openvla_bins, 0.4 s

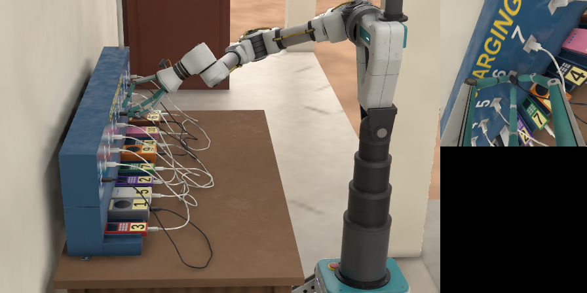R -295 -119 2345, -80 56 23, 60 73 34, 26, tips 0 -19 199, 17 9 199, -17 9 199. Base. Camera 1052, 0 -91 -40

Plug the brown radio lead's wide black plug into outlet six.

189 113 124 128 128 128 40 128 127 129 128 128 128 128 129 128 128 128 128
